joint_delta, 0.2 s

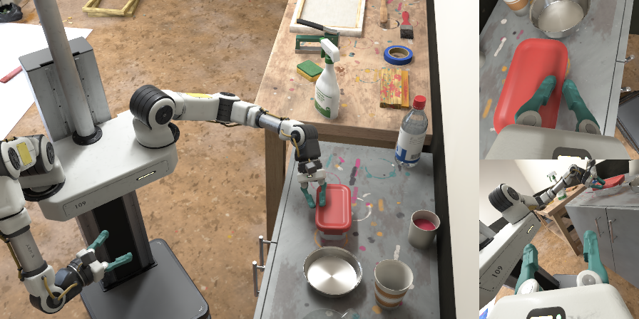R joints 24 45 11 108 -126 -95 -140, 380 -92 1028, -30 95 -8, 94 28 -22, 72. L joints 101 118 100 97 88 -61 -62, 481 455 934, 70 -26 -67, -60 -72 -35, 11. Torso joints 685. Camera 1254 -227 2070, -63 36 -69, 53 84 -5

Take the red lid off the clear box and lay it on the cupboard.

R500499500500500500500500 L499488508510505492516489
